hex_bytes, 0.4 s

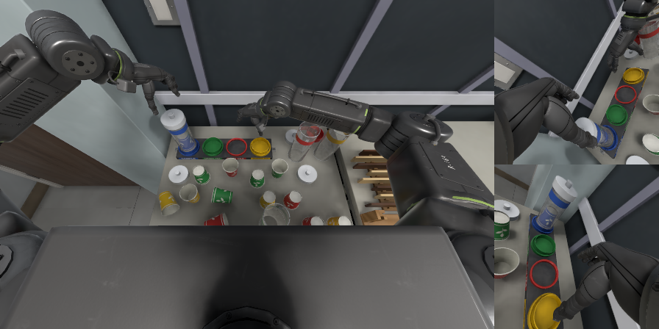R 10 483 403, 1 100 3, -77 -1 63, 81, tips 13 -13 102, 17 91 103, 3 92 104, -11 92 101, -23 90 85. L -220 322 359, 0 100 1, -48 1 -88, 72, tips 13 4 104, 18 -78 107, 3 -83 105, -10 -84 102, -24 -84 88. Base. Head 0 63. Camera 646, 0 89 45, 100 0 0

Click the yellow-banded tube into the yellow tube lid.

5454467167FD80F7960008008008008008008008008008008008008008008008008077FC7FE800800800192800800800800800800800800800800800800800800800800800800800800
